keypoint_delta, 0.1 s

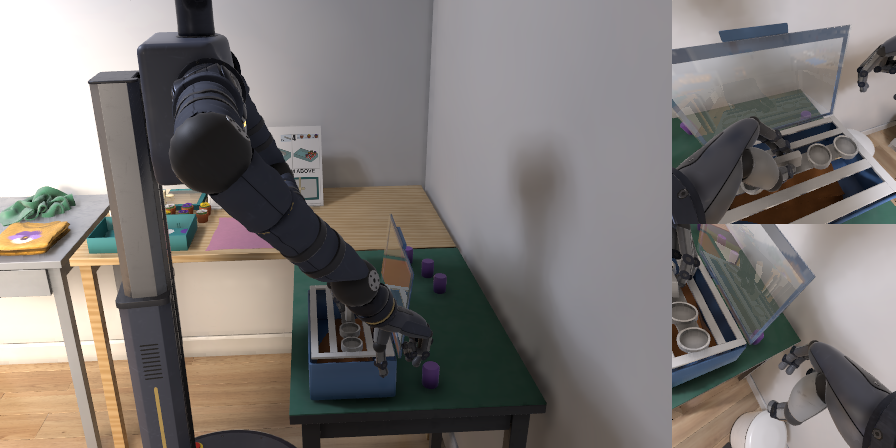R 100 613 861, -1 100 0, 84 1 55, 48, tips 15 15 124, 24 78 125, 6 79 125, -10 40 66, -21 39 60. L 18 640 1105, 3 85 -52, -100 0 -6, 7, tips 15 -34 124, 23 -56 125, 7 -56 124, -10 -43 56, -22 -41 51. Base. Camera 765, -1 38 93, 100 1 0

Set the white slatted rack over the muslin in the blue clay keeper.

R500500500504500502496500498t500500500m500500500r500500500l499500499 L500507500507501501492501500t502486495i499508497m499507497r500501500l500500500 B500500500
